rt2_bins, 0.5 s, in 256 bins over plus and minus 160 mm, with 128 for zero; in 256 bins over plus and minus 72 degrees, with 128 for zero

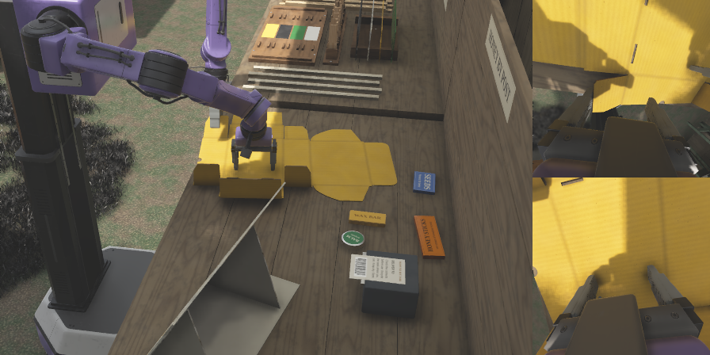R 495 -29 18, -3 24 -97, 99 12 0, 90. L 353 139 51, 4 -29 -96, 12 -95 29, 92. Base. Camera 749 -1527 1011, -12 82 -56, 99 15 0

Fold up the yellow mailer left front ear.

0 128 128 128 128 128 128 10 134 76 141 128 128 128 8 128 128 128
